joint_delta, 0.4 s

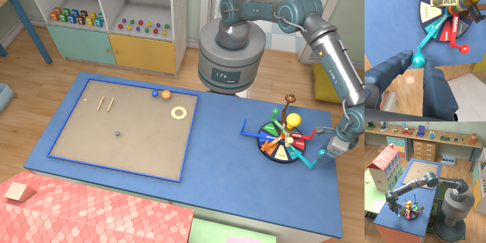R joints -34 55 55 3 74 -37, 608 404 147, -9 0 -100, -94 34 8, 29. Torso joints 120. Base. Camera 1154 13 1009, -54 -14 -83, -22 97 -1

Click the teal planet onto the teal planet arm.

R500506507498493500491 B500500500
